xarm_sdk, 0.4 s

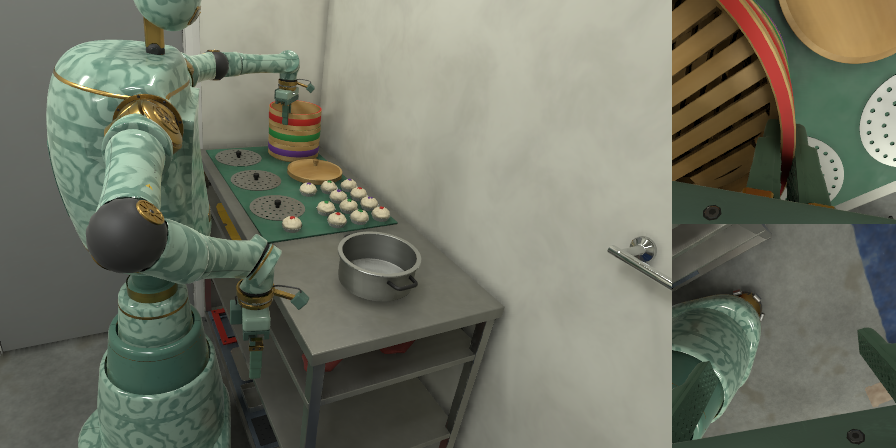R 239 -380 892, -1 0 -100, 1 -100 0, 110. L 413 673 1032, 1 0 -100, -49 -87 0, 6. Base. Camera 186 -1111 1579, 22 85 -47, 98 -20 10
right.set_servo_cartesian([238.9, -379.8, 892.4, 179.7, 0.5, 0.5])
right.set_gripper_position(850)
left.set_servo_cartesian([412.7, 672.9, 1032.5, -179.8, -0.5, -29.5])
left.set_gripper_position(50)
base.move(0.0, 0.0, 0.0)

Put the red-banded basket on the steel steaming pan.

right.set_servo_cartesian([238.9, -379.9, 892.4, 179.8, 0.5, 0.5])
left.set_servo_cartesian([414.6, 624.9, 1073.1, -179.4, -0.3, -34.8])
left.set_gripper_position(4)
